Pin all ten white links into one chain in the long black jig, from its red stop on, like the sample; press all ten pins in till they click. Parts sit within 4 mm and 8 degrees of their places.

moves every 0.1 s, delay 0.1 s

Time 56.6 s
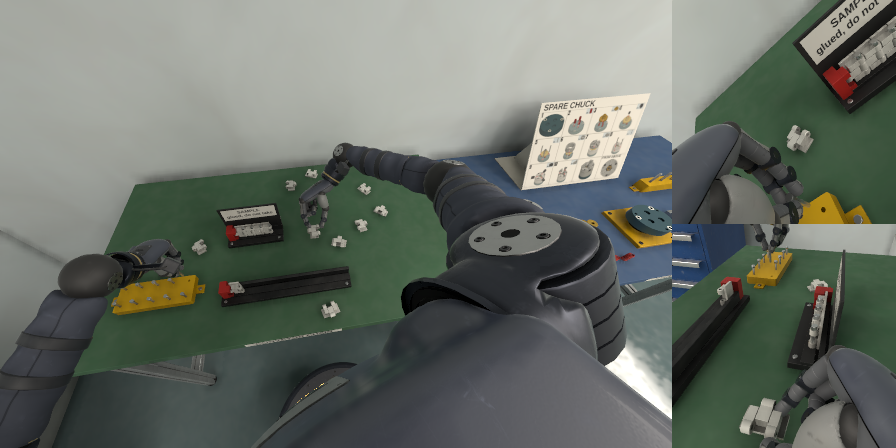C553 R486651362505581441400499490012t515526624i515562626m506544567r490541560l479541554e559589343 L402639319496600501517501401000t515462624i524446625m506448626r490459560l478460555e395605217 E461554

hold
R499489498503499500500
R497480494507499501500
R491478484515500502500
R486483471522500502500
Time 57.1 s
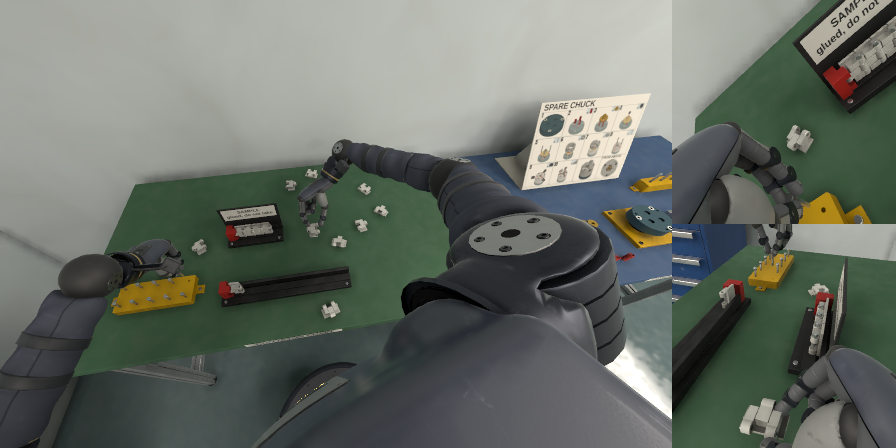C553 R485647361505584445401499489012t515526624i515562626m506544567r490541560l479541554e563587343 L402639319496600501517501401000t515462624i524446625m506448626r490459560l478460555e395605217 E461554

R483486464526499503500e529481498
R481490462527499504500i501494498r500501499
R481493463526499504500t500507499i501493498
R481495463526498504500t500506499i501494498
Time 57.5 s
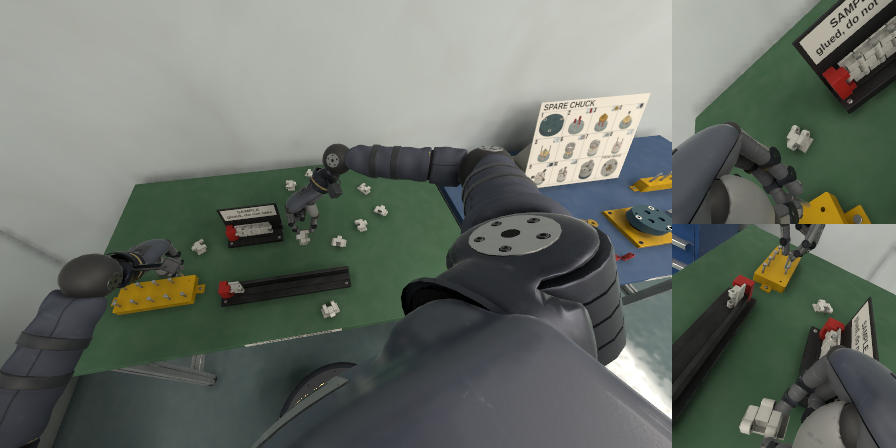C553 R478641349502598479401500488012t515526624i515562626m506544567r490541560l479541554e574580342 L402639319496600501517501401000t515462624i524446625m506448626r490459560l478460555e395605217 E461554

R482497464526498504500
R483499465525499504500
R483501466526499504500
R481501466527499505500t501507498i501493498
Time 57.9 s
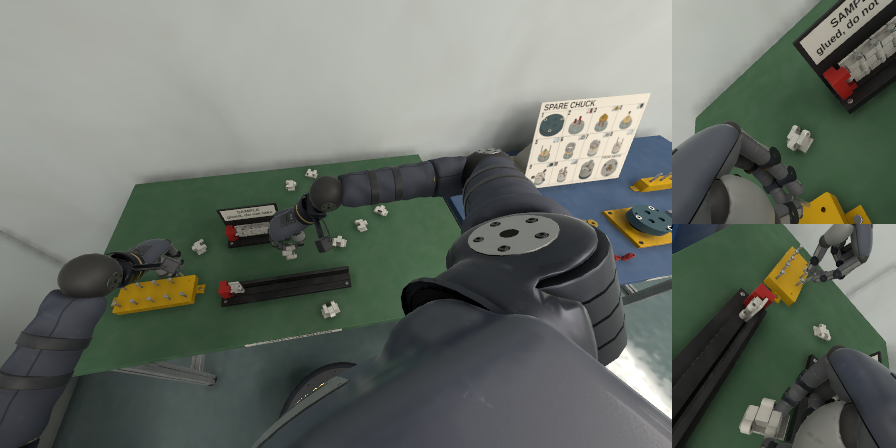C553 R470640335497599517401500486012t515526625i515562626m506544567r490541559l479541554e574583341 L402639319496600501517501401000t515462624i524446625m506448626r490459560l478460555e395605217 E461554

R481500465528499505500t501508498i501492498m500500499r499500499l500500499
R481500465528499505500t501509498i502491498m500501498r499501498
R480501465529499505500t500510498i501490497m500500497l500501498
R480501465529499505500t501511497i502489496m500500497r500501498
